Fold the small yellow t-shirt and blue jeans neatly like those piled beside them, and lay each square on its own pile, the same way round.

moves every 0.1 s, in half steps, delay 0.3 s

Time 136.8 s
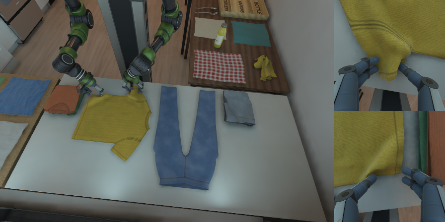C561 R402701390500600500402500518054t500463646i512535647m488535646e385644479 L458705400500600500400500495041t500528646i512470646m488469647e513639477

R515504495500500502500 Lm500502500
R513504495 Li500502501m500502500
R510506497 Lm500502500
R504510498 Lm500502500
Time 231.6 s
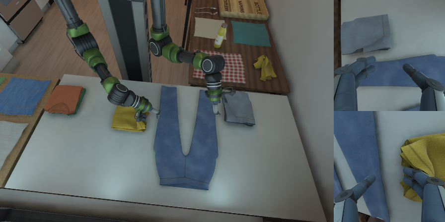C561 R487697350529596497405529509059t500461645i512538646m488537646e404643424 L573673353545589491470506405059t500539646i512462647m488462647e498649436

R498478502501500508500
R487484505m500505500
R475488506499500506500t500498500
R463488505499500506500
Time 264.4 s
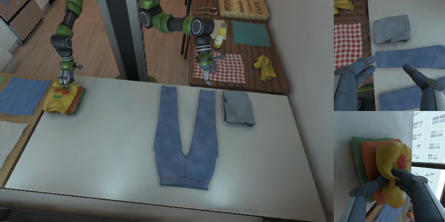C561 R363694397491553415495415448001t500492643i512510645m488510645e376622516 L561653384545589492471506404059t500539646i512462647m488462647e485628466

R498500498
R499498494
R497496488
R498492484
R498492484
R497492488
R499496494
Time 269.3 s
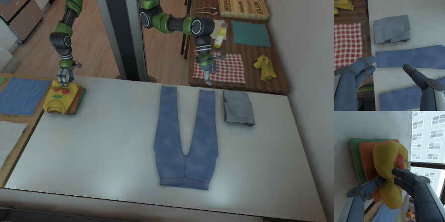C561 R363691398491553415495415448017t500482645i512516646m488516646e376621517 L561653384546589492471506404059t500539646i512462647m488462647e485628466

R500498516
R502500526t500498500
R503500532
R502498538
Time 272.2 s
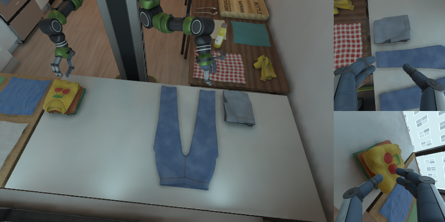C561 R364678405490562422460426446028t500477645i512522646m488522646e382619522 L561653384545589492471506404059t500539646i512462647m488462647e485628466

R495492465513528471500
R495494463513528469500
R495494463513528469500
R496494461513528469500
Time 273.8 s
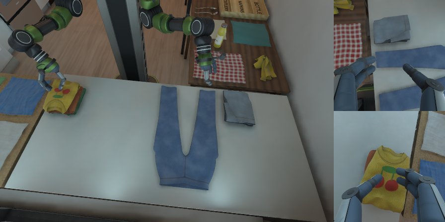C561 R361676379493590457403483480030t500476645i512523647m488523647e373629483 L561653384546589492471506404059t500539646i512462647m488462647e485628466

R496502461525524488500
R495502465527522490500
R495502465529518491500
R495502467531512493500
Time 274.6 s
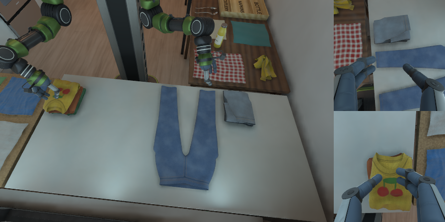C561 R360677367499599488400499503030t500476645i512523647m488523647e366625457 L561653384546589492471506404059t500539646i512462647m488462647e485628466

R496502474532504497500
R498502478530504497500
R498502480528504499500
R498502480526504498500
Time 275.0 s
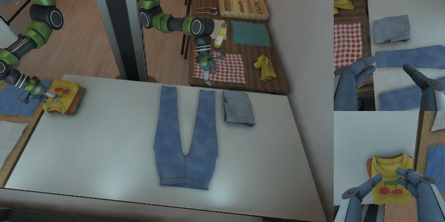C561 R360678362501600509400500507030t500476645i512523647m488523647e362620442 L561653384546589492471506404059t500539646i512462647m488462647e485628466

R498502482524502498500
R497500488516502498500
hold
hold
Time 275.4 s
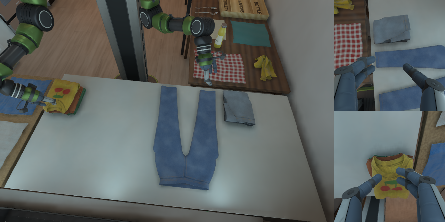C561 R359679358502597525400500509030t500476645i512523647m488523647e360612428 L561653384546589492471506404059t500539646i512462647m488462647e485628466

hold
hold
hold
R501500508498500502500t500497500i500503500m500503500
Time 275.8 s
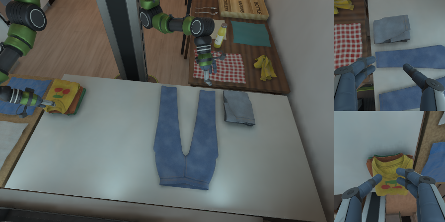C561 R359679356504594534400500510030t500476645i512523647m488523647e358607422 L561653384546589492471506404059t500539646i512462647m488462647e485628466

R501500512494500501500
R502500520492500501500
R502498524488500501500
R503500530486500501500
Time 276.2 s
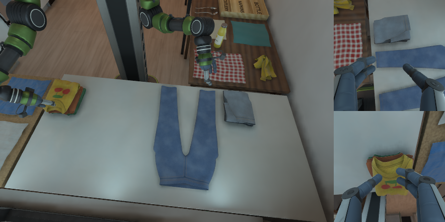C561 R359679357504594533400500510031t500475645i512523647m488523647e358607422 L561653384546589492471506404059t500539646i512462647m488462647e485628466

R503502532484500500500
R503504534484500500500
R503506534482500502500
R501508534480500502500
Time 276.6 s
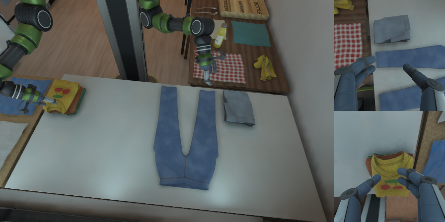C561 R359679360503596527400500510036t500473645i512526647m488526647e360613430 L561653384546589492471506404059t500539646i512462647m488462647e485628466

R501508532480500502500
R501510530480500502500
R503514528482500502500
R504522526484500502500
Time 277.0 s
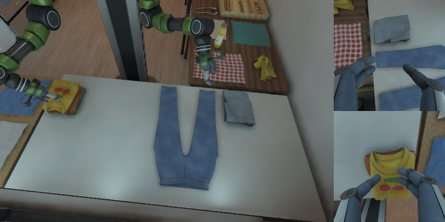C561 R360680365502598517400500510036t500473645i512526647m488526647e362619441 L561653384546589492471506404059t500539646i512462647m488462647e485628466

R502528522484500500500
R500532518488500501500
R501536514490500501500
R499536508
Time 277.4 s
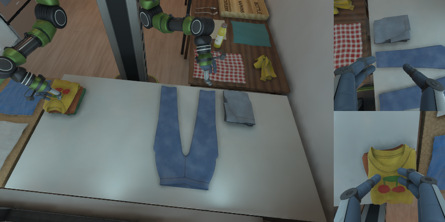C561 R360683369500600506400500510036t500473645i512526647m488526647e364624451 L561653384546589492471506404059t500539646i512462647m488462647e485628466

R500534504
R500530502
R500524502
R500516502
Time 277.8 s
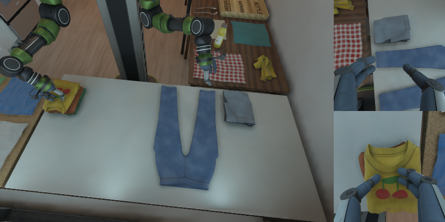C561 R361688371500600500400500510036t500473645i512526647m488526647e365625457 L561653384546589492471506404059t500539646i512462647m488462647e485628466

Rm500501500
hold
Ri500502501
hold
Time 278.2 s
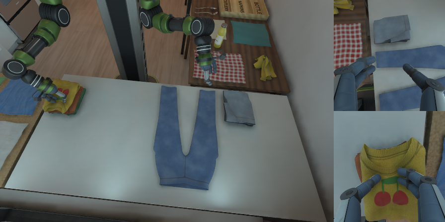C561 R360692371500600500400500510035t500473645i512525646m488525646e365625456 L561653384546589492471506404059t500539646i512462647m488462647e485628466

R500506504m500502501
Rt500500501
R500506504500500498500
Ri500502501
Rt500499500
Rm500502501
R500504504t500496500i500506501m500505501
R500502504t500495500m500506501
R500500504t500490500i500511500m500511501
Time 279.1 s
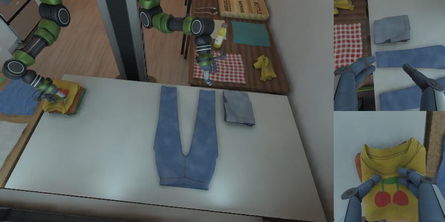C561 R361692371500600499400500510035t500473646i512526646m488526646e365625456 L561653384545589492471506404059t500539646i512462647m488462647e485628466

Rt500490500i500512500m500512501
R498500504t500490500i500512500m500512501
Ri500510501m500511501
Rt500490500i500513500m500515500
Rt500490500i500513500m500515500
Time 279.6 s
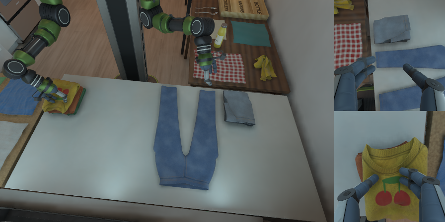C561 R361692371500600499400500510048t500466645i512531646m488531646e365625456 L561653384545589492471506404059t500539646i512462647m488462647e485629466

Rt500490500m500515500
Rt500492500
Rt500488499i500509499m500512499
Rt500488499i500507499
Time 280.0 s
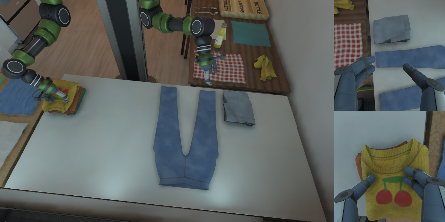C561 R361692372500600499400500510063t500460645i512541646m488539646e365625456 L561653384545589492471506404059t500539646i512462647m488462647e485628466

Rt500483498i500511499m500515498
Rt500487499i500505500m500511499
Rt500487499i500505501m500511499
Ri500499501m500500501
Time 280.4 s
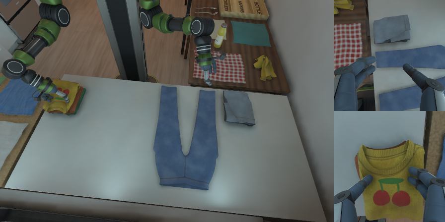C561 R360692372500600500400500510081t500452645i512551646m488550646e365625456 L561653384546589492471506404059t500539646i512462647m488462647e485628466

Rt500498500i500498501m500496501
Rt500512502i500492501m500489502
R500494500t500521502i500488501m500486502
R500484502t500524501i500485500m500484501
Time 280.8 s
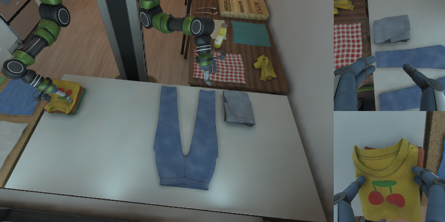C561 R360692372500600500400500510105t500437644i512557646m488562645e365625456 L561653384546589492471506404059t500539646i512462647m488462647e485628466

R500472502
R500462504t500510499i500491499m500491499
R499458508t500507499i500492499m500492499
R501456512496500500500i500493499m500493499
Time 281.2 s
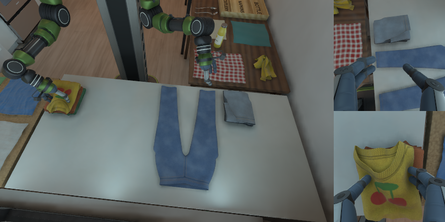C561 R360691372500600500400500510075t500455646i512546647m488548647e365625456 L561653384546589492471506404059t500539646i512462647m488462647e485628466

R500460518494500501500t500490500i500507500m500505500
R502464524492500501500t500480501i500518501m500516501
R501472528492500501500
R503478530492500499500i500511500m500510500
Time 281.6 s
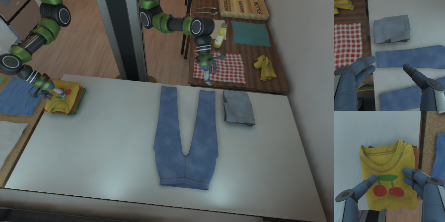C561 R361685372500600499400500510053t500466645i512535646m488538646e366626458 L561653384546589492471506404059t500539646i512462647m488462647e485628466

R502486524
R501492514
hold
R500498502
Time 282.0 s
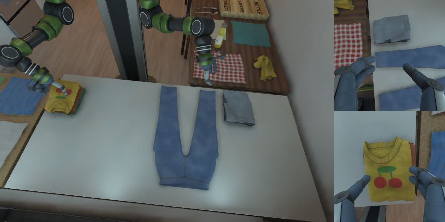C561 R361680376500600494400500510087t500447646i512552647m488552647e367627464 L561653384546589492471506404059t500539646i512462647m488462647e485628466

hold
hold
R501500510t500502500i500497500m500498500
R502500518i500498500m500499500
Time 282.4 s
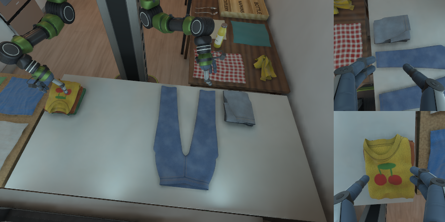C561 R361679378500600493400501510089t500446646i512553647m488553647e368627466 L561653384546589492471506404059t500539646i512462647m488462647e485628466

R504500526t500508500i500494500m500494500
R503500532t500501500i500499500m500499500
R505504537t500507500i500493500m500494500
R504506541t500498500i500501500m500501500
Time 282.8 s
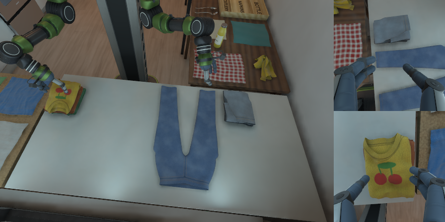C561 R361679379500600493400501510087t500447646i512551647m488552647e368628467 L561653384546589492471506404059t500539646i512462647m488462647e485628466

R504510543
R504512543
R504514541
R502518538
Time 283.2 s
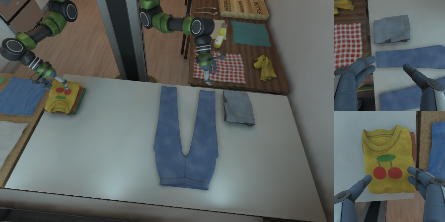C561 R362679384500600493400501510078t500453646i512547647m488548647e370628473 L561653384546589492471506404059t500539646i512462647m488462647e485628466

R503526536
R501532532
R502536524
R500536516
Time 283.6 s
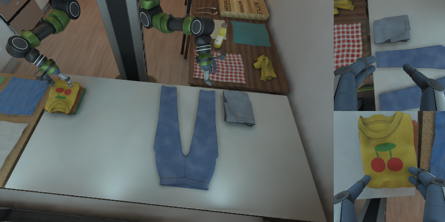C561 R363682391500600493400501510083t500449646i512549647m488550647e371629479 L561653384546589492471506404059t500539646i512462647m488462647e485628466

R501536508
R499534506
R500528504
R500522502
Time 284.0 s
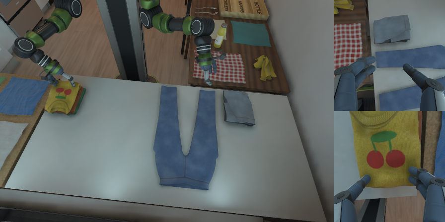C561 R363688395500600493400501510083t500449646i512550647m488550647e373629483 L561653384546589492471506404059t500539646i512462647m488462647e485628466

hold
R500508502m500499500
R500506504500500500500
hold
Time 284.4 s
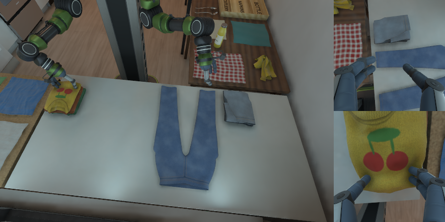C561 R363693396500600493400500510084t500449646i512550647m488551647e373629483 L561653384546589492471506404059t500539646i512462647m488462647e485628466

Rt500499499
hold
Rm500498500
hold
R500504502i500501500
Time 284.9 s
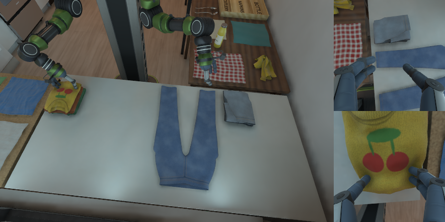C561 R363693396499600493400499510084t500449645i512550647m488551647e373629483 L561653384545589492471506404059t500539646i512462647m488462647e485628466

hold
Rt500500501
R500496504
R500486504
R500472502t500501500
R500460500
R500450496498500500500
R501448494496500500500m500501500
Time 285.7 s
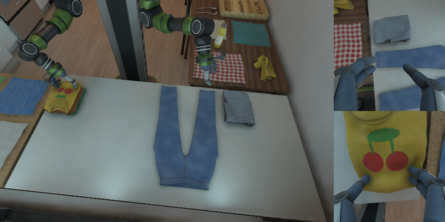C561 R363692396499600493400500510084t500448646i512550647m488550646e373629483 L561653384545589492471506404059t500539646i512462647m488462647e485628466

R503450488494500499500m500501500
R508452481494500501500
R511456473494500501500
R513462469494500501500
